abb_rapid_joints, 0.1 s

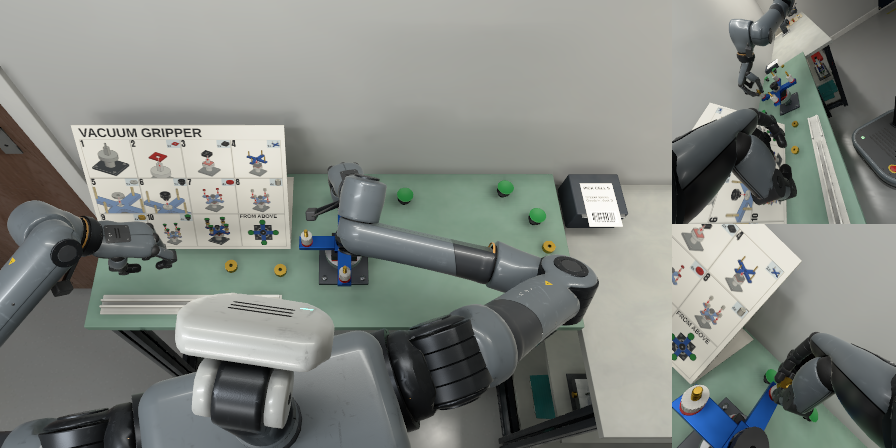R joints 16 65 -41 135 22 -76 70, 493 -198 150, 1 0 -100, 100 -8 1, 12, tips 16 31 123, 24 53 123, 6 64 126, -13 41 58. L joints 15 76 -15 133 102 -69 -37, 417 186 206, -1 0 -100, -9 100 0, 13, tips 17 -26 108, 26 -67 109, 6 -44 75, -13 -41 66. Torso joints 749. Camera -39 -46 1141, 43 -12 -89, -26 -97 0
T_ROB_R: MoveAbsJ [16.4,64.8,-40.9,134.8,22.1,-76.4,70.3], vmax, fine, tool0;
T_ROB_R: g_MoveTo 11.5;
T_ROB_R: Set_thumb [16.1,30.6,122.7];
T_ROB_R: Set_index [24.1,52.9,122.6];
T_ROB_R: Set_middle [5.6,64.3,125.5];
T_ROB_R: Set_ring [-13.4,41.5,57.6];
T_ROB_L: MoveAbsJ [14.7,75.7,-14.9,133.3,101.9,-68.9,-36.8], vmax, fine, tool0;
T_ROB_L: g_MoveTo 12.9;
T_ROB_L: Set_thumb [16.7,-25.9,107.9];
T_ROB_L: Set_index [25.8,-66.7,108.9];
T_ROB_L: Set_middle [5.6,-43.9,74.7];
T_ROB_L: Set_ring [-13.1,-40.6,66.3];
Set_torso [749.5];

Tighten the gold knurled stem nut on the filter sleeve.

T_ROB_R: MoveAbsJ [19.4,58.0,-43.7,133.0,16.4,-92.4,85.0], vmax, fine, tool0;
T_ROB_R: g_MoveTo 0.0;
T_ROB_R: Set_thumb [22.7,63.4,108.9];
T_ROB_R: Set_index [23.2,43.9,118.6];
T_ROB_R: Set_middle [5.6,38.7,113.5];
T_ROB_R: Set_ring [-13.4,42.1,56.2];
T_ROB_L: MoveAbsJ [15.1,75.7,-14.9,133.8,101.7,-68.9,-36.2], vmax, fine, tool0;
T_ROB_L: Set_index [25.5,-66.8,109.3];
T_ROB_L: Set_middle [5.6,-43.5,74.2];
T_ROB_L: Set_ring [-13.4,-40.6,65.8];
Set_torso [748.6];
